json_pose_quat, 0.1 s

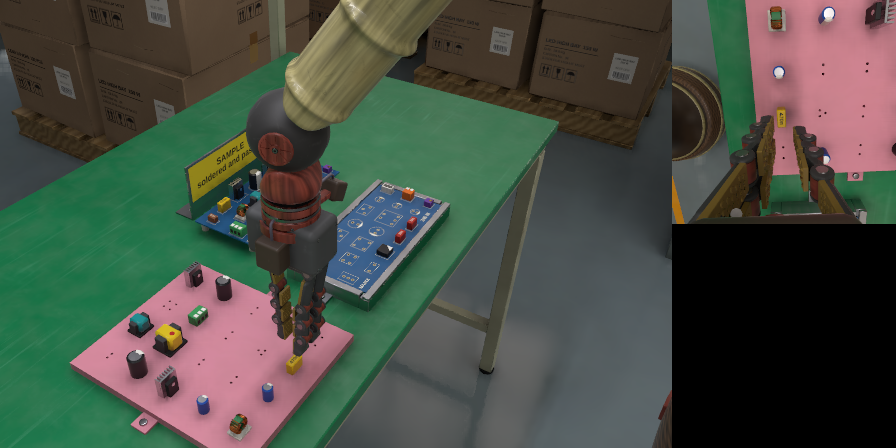R 580 288 76, 0 -1 -100, 98 18 0, 20. Camera 169 679 659, 53 -60 -60, -74 -67 1
{"arm": {"position": [0.580, 0.288, 0.076], "rotation": [0.003, 0.642, 0.767, -0.001], "gripper": 0.020}}

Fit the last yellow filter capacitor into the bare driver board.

{"arm": {"position": [0.576, 0.296, 0.059]}}
